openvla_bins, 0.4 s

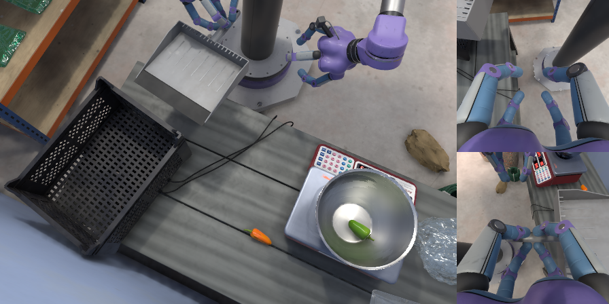R -8 -368 1096, 55 63 54, -83 42 36, 24, tips 0 -21 172, 18 -5 173, -8 23 175, -22 7 174. L 214 -275 1116, -56 -13 82, -8 -98 -20, 64, tips 0 42 179, 42 0 179, 0 -42 178, -42 0 179. Camera 1239, -1 -29 -96

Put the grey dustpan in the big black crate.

81 167 99 134 120 135 12 128 128 128 128 128 128 128 128 128 128 128 128 128 128 128 128 128 128 83 128 128 128 128 128 128 128 128 128 128 128 128
